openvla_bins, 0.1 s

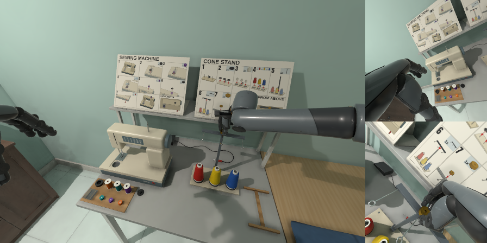R 192 42 668, 1 83 56, -1 -56 83, 19, tips 17 30 123, 25 65 125, 6 65 124, -14 42 57. L -315 59 286, 4 79 61, 13 60 -79, 96, tips 17 13 122, 29 -106 123, 6 -107 125, -18 -107 121. Base. Head -3 34. Camera 728, 0 -83 -56

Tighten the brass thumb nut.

128 127 128 129 162 151 11 128 128 128 128 128 128 128 128 128 128 128 128 128 128 128 128 128 128 255 128 128 128 128 128 128 128 128 128 128 128 128 128 128 128 128 128
